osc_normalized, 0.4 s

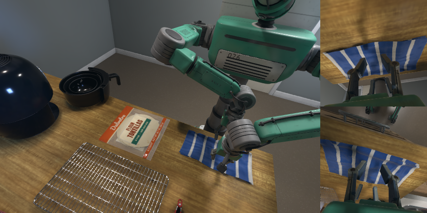R 418 1 52, 19 -1 -98, -7 100 -2, 37. L 522 9 51, -19 -3 -98, 8 -100 2, 38. Base. Camera 930 -100 634, -67 -27 -69, -43 90 6

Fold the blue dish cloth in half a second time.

[0.037, 0.012, -0.009, 0.025, -0.005, -0.069, 0.35, -0.005, -0.016, -0.010, 0.018, 0.010, -0.072, 0.34, 0.000, 0.000, 0.000]
